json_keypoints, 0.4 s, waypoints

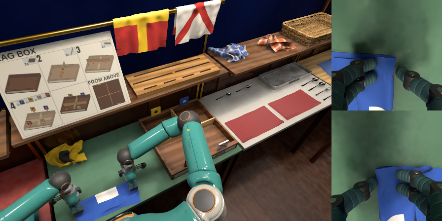R 407 -103 798, -1 1 -100, -100 6 1, 26, tips 0 -22 146, 12 21 146, -12 21 146. L 423 150 798, 0 0 -100, 100 -6 0, 26, tips 0 22 146, 12 -21 146, -12 -21 146. Base. Camera -85 -11 1795, 61 -35 -71, -48 -88 2
{"right": {"points": [408.1, -103.7, 917.5, 429.5, -104.1, 797.3, 383.9, -101.4, 797.8], "thumb": [0.0, -21.8, 145.5], "index": [11.5, 21.0, 146.0], "middle": [-11.5, 20.8, 146.2]}, "left": {"points": [423.3, 150.5, 918.0, 446.4, 148.6, 798.1, 400.6, 151.3, 798.0], "thumb": [0.0, 21.7, 145.6], "index": [11.5, -21.4, 146.3], "middle": [-11.5, -21.2, 146.5]}, "base": [0.0, 0.0, 0.000]}

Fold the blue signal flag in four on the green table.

{"right": {"points": [408.4, -104.5, 916.5, 423.0, -104.5, 796.4, 391.8, -102.6, 796.7], "thumb": [0.0, -13.2, 145.5], "index": [11.5, 14.2, 146.4], "middle": [-11.5, 14.3, 146.3]}, "left": {"points": [423.4, 150.6, 916.7, 438.9, 149.0, 796.8, 408.9, 150.8, 796.7], "thumb": [0.0, 13.0, 145.6], "index": [11.5, -13.8, 146.5], "middle": [-11.5, -13.0, 146.5]}, "base": [0.1, -0.1, 0.000]}
